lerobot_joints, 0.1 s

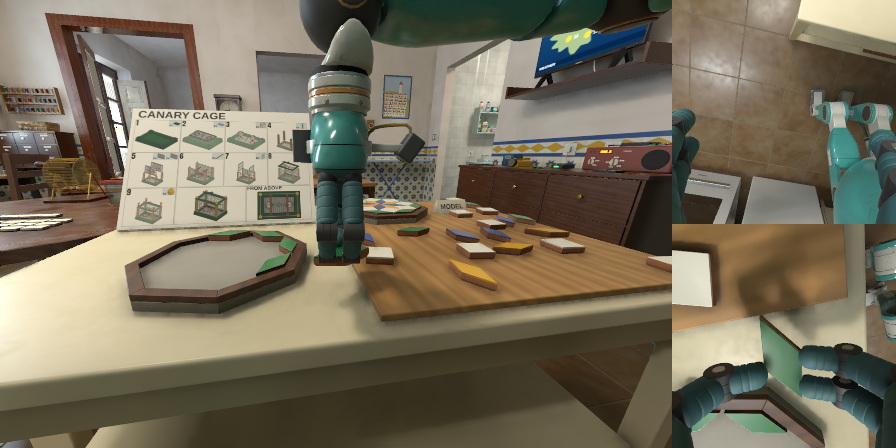R joints 115 63 -83 122 94 -80 -78, 422 -114 48, 0 1 -100, -95 30 0, 20, tips 0 -20 130, 12 18 131, -12 18 131. L joints 145 119 -77 131 -53 112 -40, 289 357 268, 0 0 -100, 0 -100 0, 126, tips 0 75 145, 12 -74 147, -12 -74 147. Torso joints 367. Base. Head -19 16. Camera 181 -30 157, 91 -31 -27, -32 -95 0
{"right_j1.pos": 114.9, "right_j2.pos": 63.2, "right_j3.pos": -82.5, "right_j4.pos": 122.2, "right_j5.pos": 93.6, "right_j6.pos": -80.2, "right_j7.pos": -78.3, "right_grip.pos": 16, "right_thumb_x.pos": 0.0, "right_thumb_y.pos": -19.7, "right_thumb_z.pos": 129.6, "right_index_x.pos": 11.5, "right_index_y.pos": 17.8, "right_index_z.pos": 130.8, "right_middle_x.pos": -11.5, "right_middle_y.pos": 17.7, "right_middle_z.pos": 130.7, "left_j1.pos": 145.1, "left_j2.pos": 118.7, "left_j3.pos": -76.9, "left_j4.pos": 130.7, "left_j5.pos": -52.9, "left_j6.pos": 112.4, "left_j7.pos": -40.1, "left_grip.pos": 100, "left_thumb_x.pos": 0.0, "left_thumb_y.pos": 75.1, "left_thumb_z.pos": 145.4, "left_index_x.pos": 11.5, "left_index_y.pos": -74.0, "left_index_z.pos": 146.6, "left_middle_x.pos": -11.5, "left_middle_y.pos": -74.0, "left_middle_z.pos": 146.6, "t1.pos": 367.3, "forward.pos": 0.0, "left.pos": 0.0, "turn_left.pos": 0.0, "pan.pos": -18.6, "tilt.pos": 15.9}

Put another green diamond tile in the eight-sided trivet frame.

{"right_j1.pos": 116.4, "right_j2.pos": 53.5, "right_j3.pos": -81.8, "right_j4.pos": 115.2, "right_j5.pos": 93.7, "right_j6.pos": -81.7, "right_j7.pos": -74.2, "right_grip.pos": 5, "right_thumb_x.pos": 0.0, "right_thumb_y.pos": -14.2, "right_thumb_z.pos": 126.9, "right_index_x.pos": 11.5, "right_index_y.pos": 12.9, "right_index_z.pos": 128.7, "right_middle_x.pos": -11.5, "right_middle_y.pos": 12.8, "right_middle_z.pos": 128.7, "left_j1.pos": 145.1, "left_j2.pos": 118.8, "left_j3.pos": -76.9, "left_j4.pos": 130.7, "left_j5.pos": -52.8, "left_j6.pos": 112.4, "left_j7.pos": -40.2, "left_grip.pos": 100, "left_thumb_x.pos": 0.0, "left_thumb_y.pos": 75.1, "left_thumb_z.pos": 145.4, "left_index_x.pos": 11.5, "left_index_y.pos": -74.0, "left_index_z.pos": 146.6, "left_middle_x.pos": -11.5, "left_middle_y.pos": -74.0, "left_middle_z.pos": 146.6, "t1.pos": 367.2, "forward.pos": 0.1, "left.pos": 0.0, "turn_left.pos": 0.0, "pan.pos": -18.5, "tilt.pos": 15.9}
